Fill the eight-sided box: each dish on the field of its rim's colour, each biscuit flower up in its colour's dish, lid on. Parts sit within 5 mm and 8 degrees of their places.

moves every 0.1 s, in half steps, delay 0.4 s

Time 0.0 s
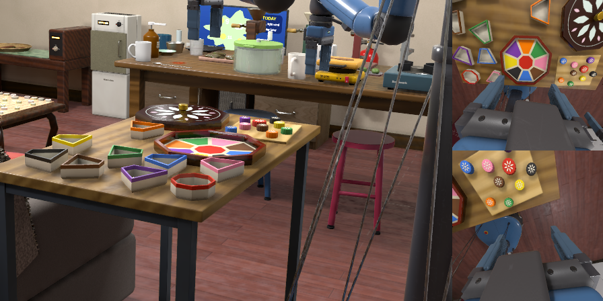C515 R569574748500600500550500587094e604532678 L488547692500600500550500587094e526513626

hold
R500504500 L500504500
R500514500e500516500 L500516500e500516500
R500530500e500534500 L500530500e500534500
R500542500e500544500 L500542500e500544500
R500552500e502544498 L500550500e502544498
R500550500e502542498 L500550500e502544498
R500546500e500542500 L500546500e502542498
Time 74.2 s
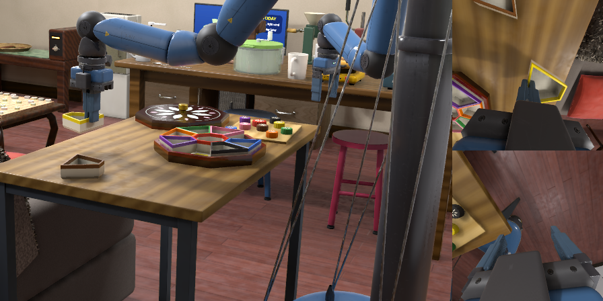C515 R584602799500600500561500579094e608560724 L426599671500600500415499553003e502548646

L626502474500586498500
L624502474500584498500
L620502475500582498500
L602500477500570500500
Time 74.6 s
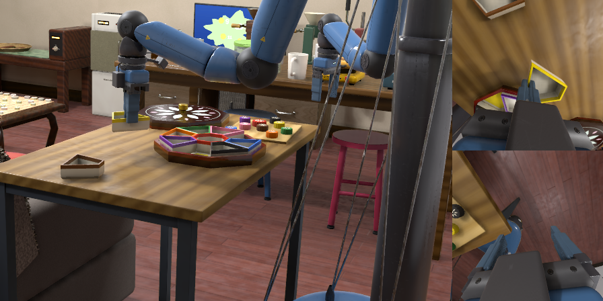C515 R584602798500600500561500579094e608560724 L456598664499600500470500596003e526558638

L578500481500554500500
L547502491500532498500
L520504496500514498500
L504508500
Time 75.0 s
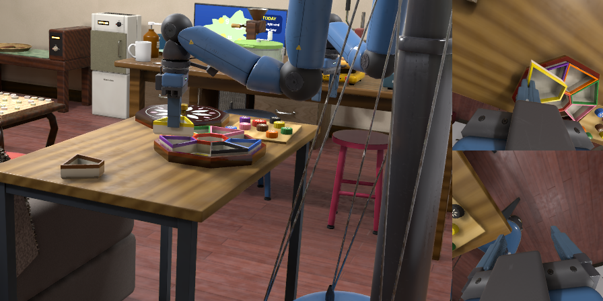C515 R584602798500600500561500579094e608560724 L480598659499600500526500597003e549560630

L500514500
L502514500
L502510500
L500506500
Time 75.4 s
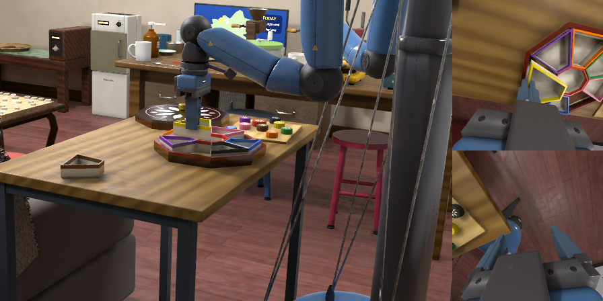C515 R584602798500600500561500579094e608560724 L484599658500600500536500593003e555560627

hold
hold
hold
L500504500
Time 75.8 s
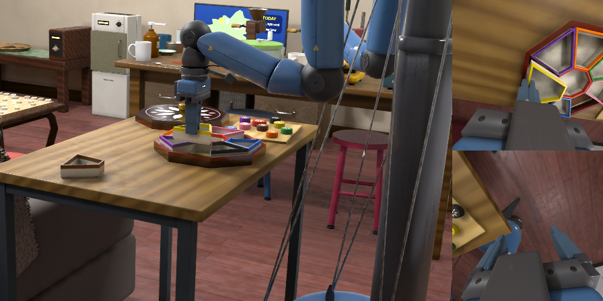C515 R584602798500600500561500579094e608560724 L484602658500600500536500593003e556560627

L500512500
L502518500
L500520500
L500524500
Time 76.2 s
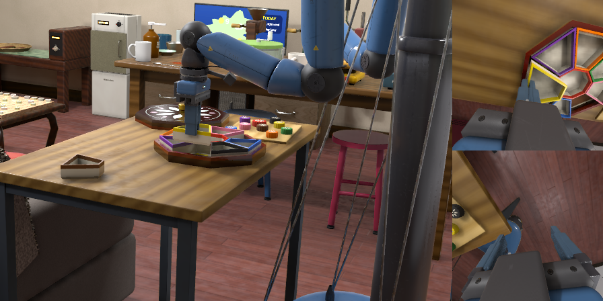C515 R584602798500600500561500579094e608560724 L484603658500600500536500593003e556560627

L500526500
L502524500
L502518500
L500514500
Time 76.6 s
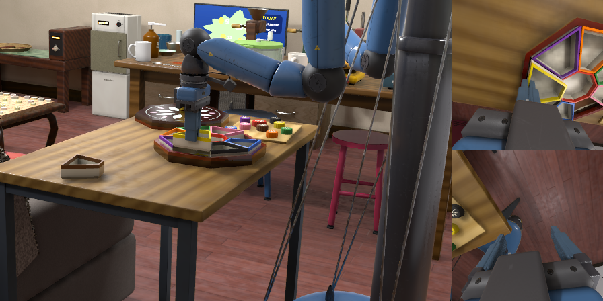C515 R584602798500600500561500579094e608560724 L484607658500600500536500593003e556560626

L500510500
L500506500
L500504500
hold
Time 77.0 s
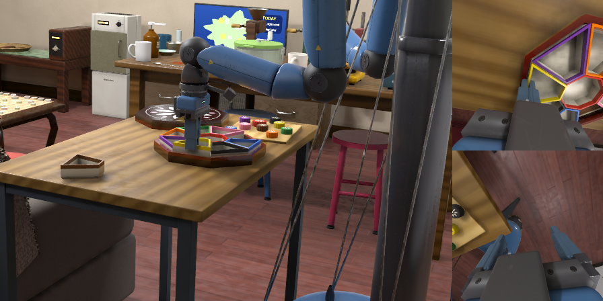C515 R584602798500600500561500579094e608560724 L484612658500600500536500593003e557560626

hold
L500498500500500500513
hold
L500496500
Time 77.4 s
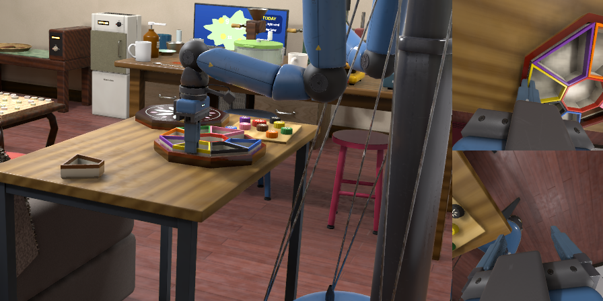C515 R584602798500600500561500579094e608560724 L484613658500600500536500593003e557560626

L502494498
L502490498
L500482500
L496462498500498500500
L489448495500492500500
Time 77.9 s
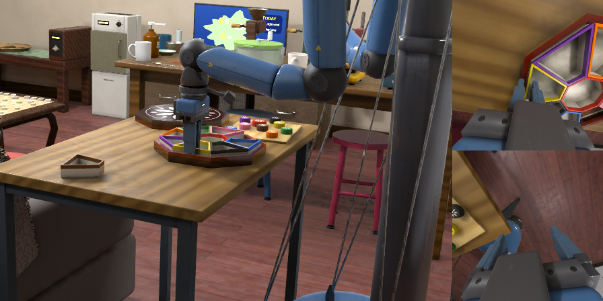C515 R584602798500600500561500579094e608560724 L484613658500600500536500593016e557560626

L468454485500476500500
L445470476500460500500
L422488466498442500500
L407496458498430500500
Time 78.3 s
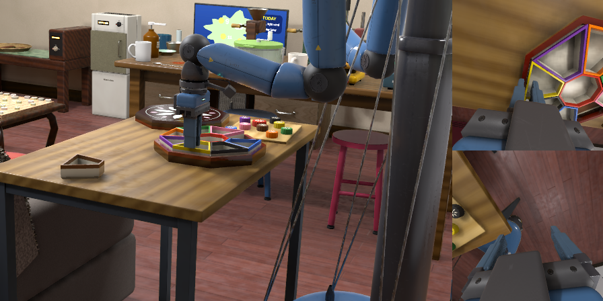C515 R584602798500600500561500579094e608560724 L484606658500600500534500594016e556560627

L400500455500424500500
L398500453500424500500
L396498453500424500500
L398498455500422502500
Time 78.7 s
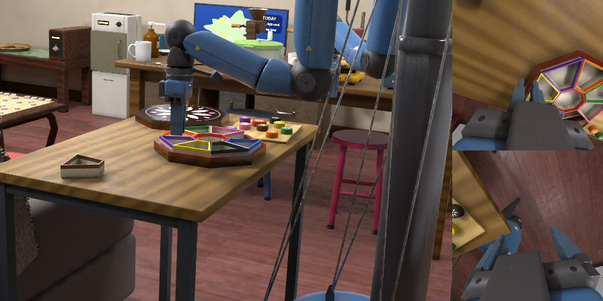C515 R584602798500600500561500579094e608560724 L470601652500600500499500600016e543560632

L398500455498422502500
L398500455498424500500
L403498456500426500500
L407498458500430502500
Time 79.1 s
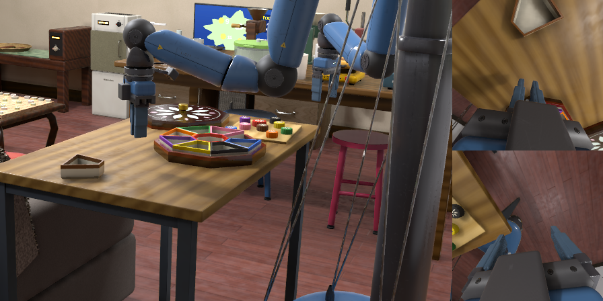C515 R584602798500600500561500579094e608560724 L448601642501600501444500583016e523558633

L426500468498446502500
L451504477498462502500
L475518489500480502500
L492530497
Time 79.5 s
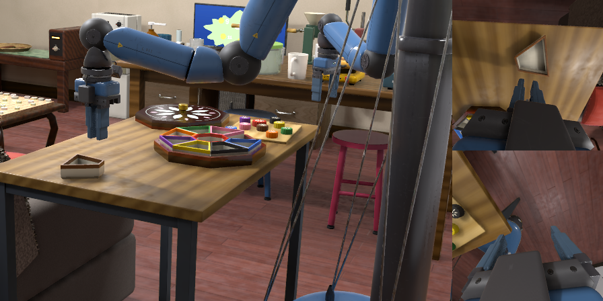C515 R584602799500600500561500579094e608560724 L426601632501600500408501539016e503550631

L500530502
L500522502
L500512500500500500500
hold
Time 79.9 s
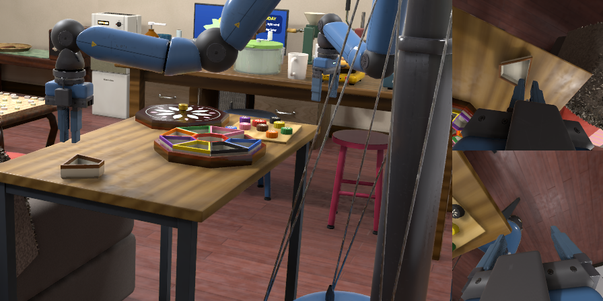C515 R584602798500600500561500579094e608560724 L416604627500600500401500515016e496546630

hold
hold
hold
L500508500
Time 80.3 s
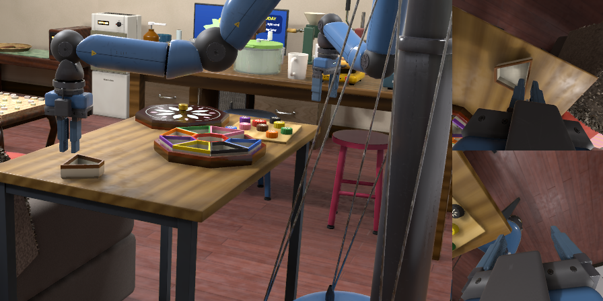C515 R584602798500600500561500579094e608560724 L416608627500600500401500515016e496546630

L500516500
L500524500
L500528500
L502524500
L500516500
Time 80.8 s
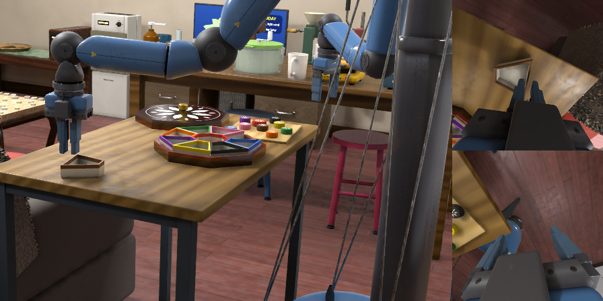C515 R584602798500600500561500579094e608560724 L417610627500600500401500515016e496546630

hold
hold
hold
L502500500
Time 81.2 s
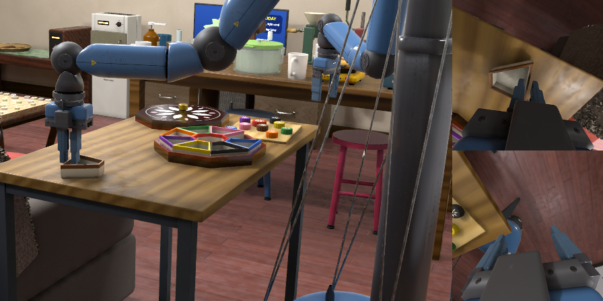C515 R584602798500600500561500579094e608560724 L417615627500600500401500515016e496546630

hold
L502500500
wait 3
L500498500500500500493
hold
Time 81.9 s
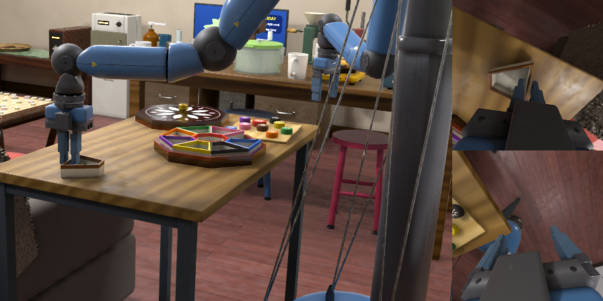C515 R584602798500600500561500579094e608560724 L417615627500600500401500515016e496546630

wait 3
L500500500500500500497
hold
L500500500500500500497
hold
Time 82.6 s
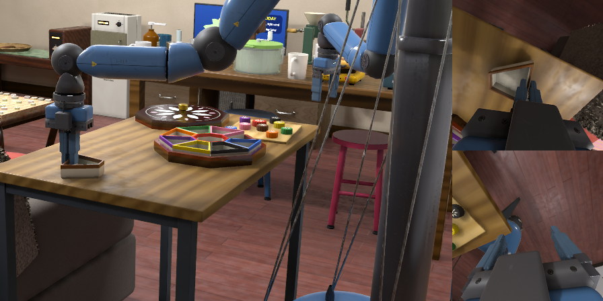C515 R584602798500600500561500579094e608560724 L417615627500600500401500515008e496546630

hold
L500496500
L500486500
L502468502
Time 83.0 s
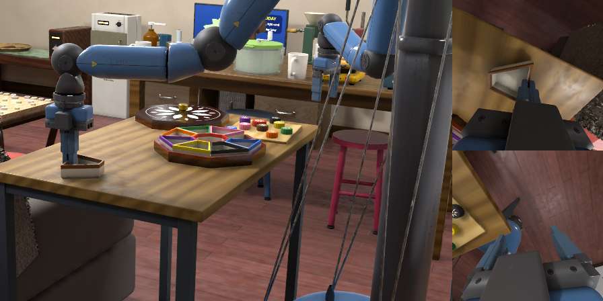C515 R584602798500600500561500579094e608560724 L417615627500600500401500515003e496546630

L502446502500502500500
L515436508500510500500
L535436522500524500500
L561454540500540500500
L585476557500558498500
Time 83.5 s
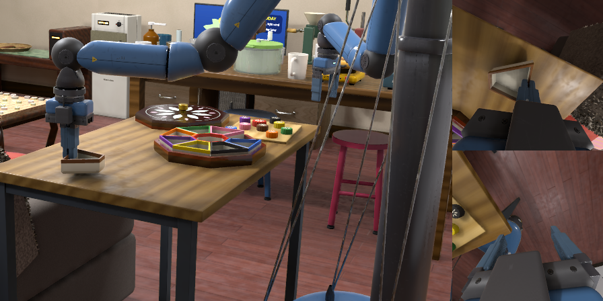C515 R584602798500600500561500579094e608560724 L417609628500600500401500516003e497547630

L600494568500568498500
L606500571500572498500
L609500573500574498500
L607500573500576500500
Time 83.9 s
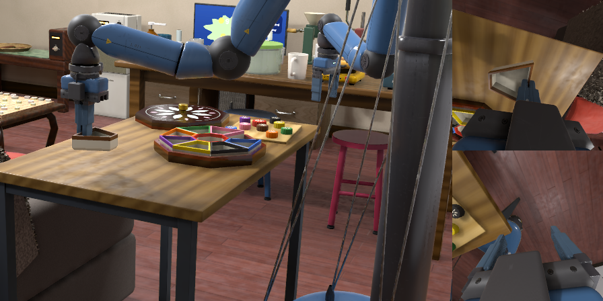C515 R584602798500600500561500579094e608560724 L429598636499600500410499544003e508553633

L606502571500576500500
L608502571500574498500
L609502573500574498500
L609502573500576498500
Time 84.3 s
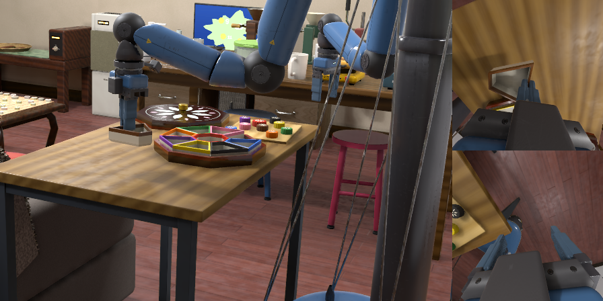C515 R584602799500600500561500579094e608560724 L452598652499600500447500585003e528559635

L606500571500576498500
L606500571502574498500
L609502573502574498500
L609502573500574498500
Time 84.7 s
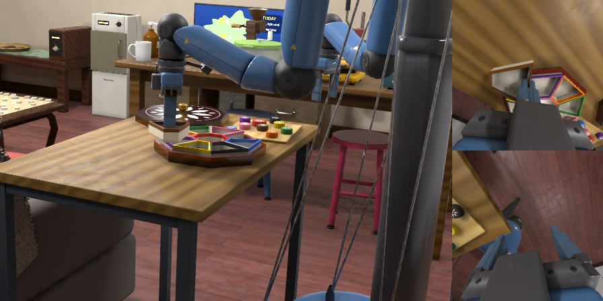C515 R584602799500600500561500579094e608560724 L476598667499600499501501600003e544561632

L607500573500574500500
L606500571502574498500
L596500564502568498500
L578502554500556498500
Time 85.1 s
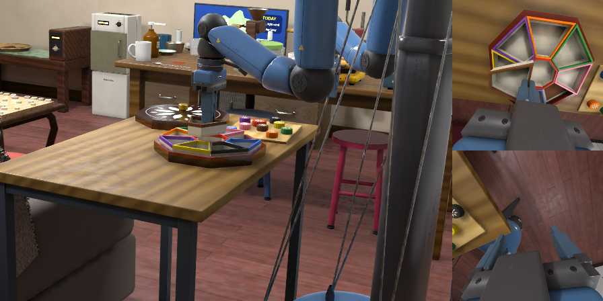C515 R584602798500600500561500579094e608560724 L499598683499600499554501584003e550560625

L553502539500538498500
L526500519500518500500
L511504507502506500500
L504512504
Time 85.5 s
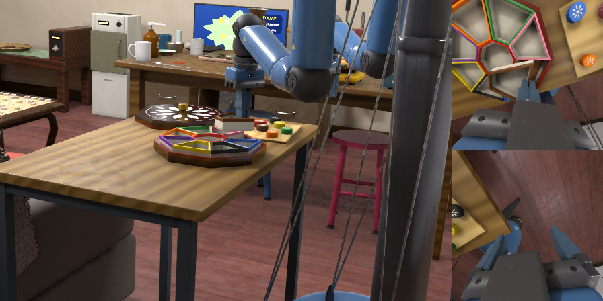C515 R584602798500600500561500579094e608560724 L519598696500600500587501549003e548560625

L500514500
L500512500
L500508500
L500504500
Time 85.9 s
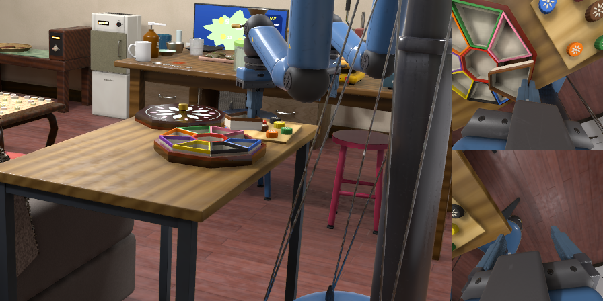C515 R584602798500600500561500579094e608560724 L523600699500600500591500541003e547560625

L500500500
hold
hold
hold
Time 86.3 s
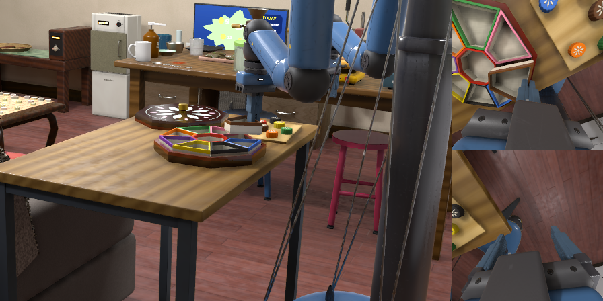C515 R584602799500600500561500579094e608560724 L523602699500600500591500541003e547560625

hold
L498498500
hold
L500498500
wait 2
L500504500
L500512500
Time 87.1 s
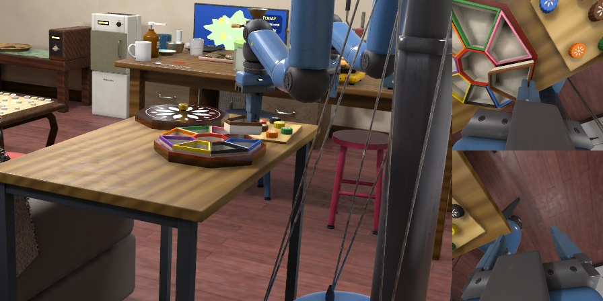C515 R584602798500600500561500579094e608560724 L523602699500600500591500541003e547560625

L500518498
L500520498
L500522500
L500526500
L502524500
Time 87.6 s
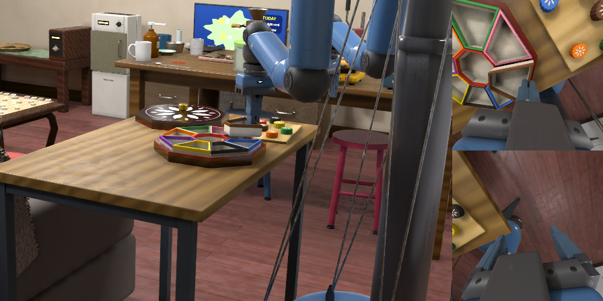C515 R584602799500600500561500579094e608560724 L523604699500600500591500541003e547560624

L500518500
L500514500
L500510500
L500506500
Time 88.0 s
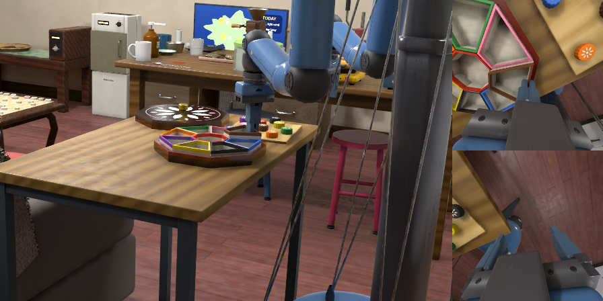C515 R584602798500600500561500579094e608560724 L523610699500600500591500541003e548560624

L500502500
L500500500
hold
hold
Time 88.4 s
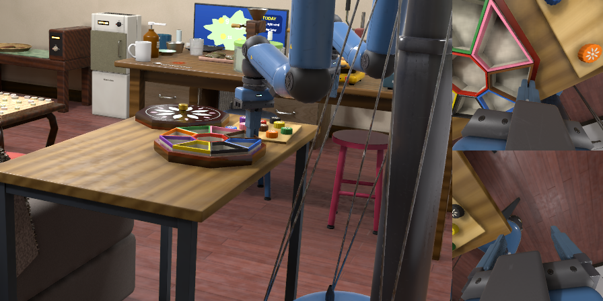C515 R584602798500600500561500579094e608560724 L523613699500600500591500541003e548560623

R494498497500500500460 L500500500500500500513
R485496490500498500500 L500498500
R463494474500494500500 L500496500
R441494460500492500500 L500494500
R424496448500490500500 L500490498
R413498439500488500500 L500482498
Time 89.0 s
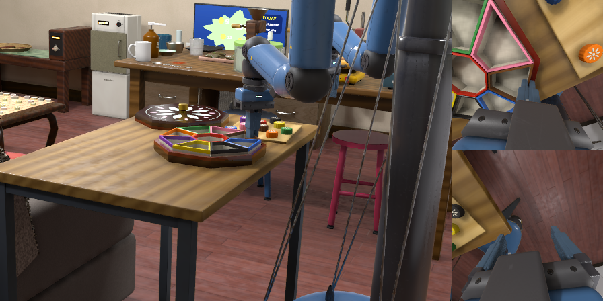C515 R583602798500600500561500579094e608560724 L523613699500600500591500541003e548560623

R409500438498488502500 L497462492
R407500438498488502500 L490444485
R407500438500488502500 L474446461
R407498438500488502500 L457460436
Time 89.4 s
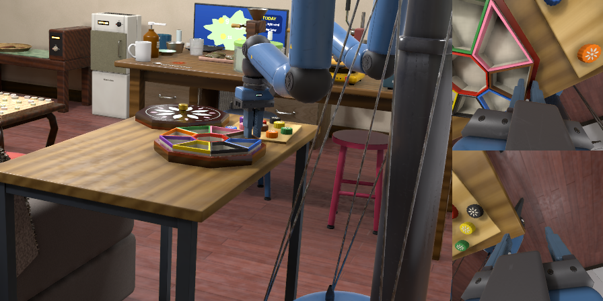C515 R569601788501600500555499583057e608560721 L523611699500600500591500541016e548560623

R409498438498490500500 L444480416
R415500443498490500500 L437494404
R433502455498492502500 L435500401
R454508469498494502500 L435500401
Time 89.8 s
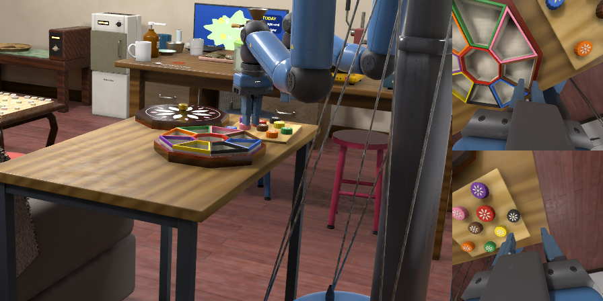C515 R546601773500600501546499589054e605560722 L517600691500600500591500541016e550560620

R476526485 L435500401
R492540497500498502500 L435500399
R498536500 L435502399
R500524500 L433502399
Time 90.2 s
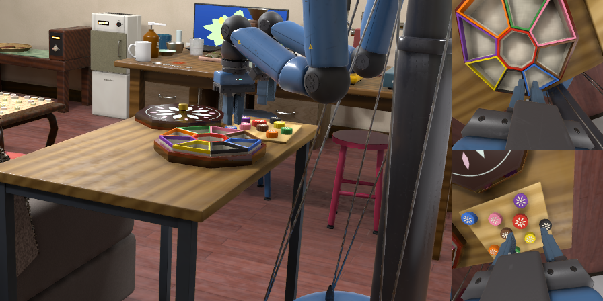C515 R532601763500600500541500591054e599559724 L505599672501600501591499541016e561558617

R500512500 L433502399
L433500399
L432500397
L432500397
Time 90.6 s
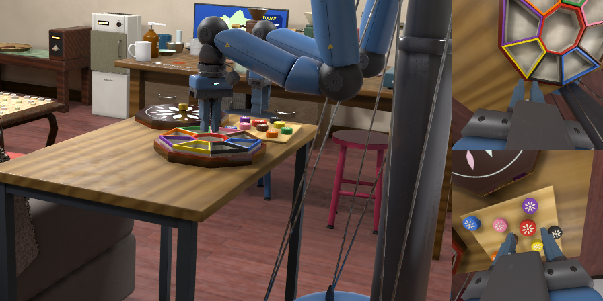C515 R530609762500600500540500592054e600560723 L491599651501600501591499541016e564558626

L433500399
L433500399
L433500401
L437500406
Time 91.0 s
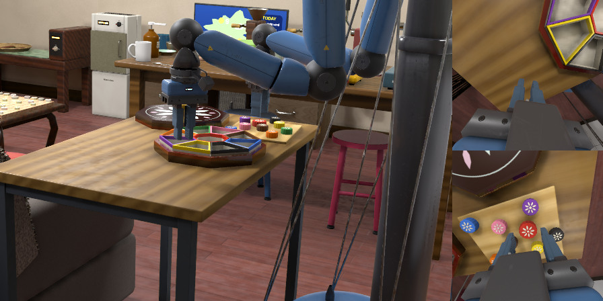C515 R530610762500600500540500592054e600560723 L475599626500600501591499541016e552560632

L452500425
L466500449
L481500474
L493500491
